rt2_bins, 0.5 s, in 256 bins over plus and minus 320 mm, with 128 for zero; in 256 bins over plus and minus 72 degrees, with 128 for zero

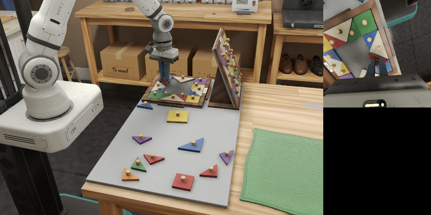R 383 329 957, 0 0 -100, -97 25 0, 11. Base. Camera 752 -755 1504, -29 80 -52, 95 31 -5

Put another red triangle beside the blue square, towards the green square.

0 127 128 123 128 128 127 255 128 128 128
